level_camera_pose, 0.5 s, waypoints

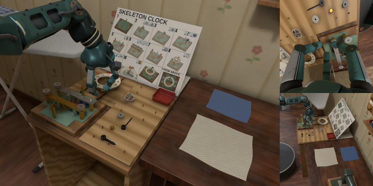R -99 392 563, 0 100 0, -97 0 -23, 31, tips 0 -24 153, 20 12 153, -20 12 152. Base. Camera 1263, 5 58 81, 100 -9 0
R475598391500600500403500477031t500500500i500500500m500500500 B500500500

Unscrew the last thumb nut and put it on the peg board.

R436593404499600500409500540030t500501500i499500500
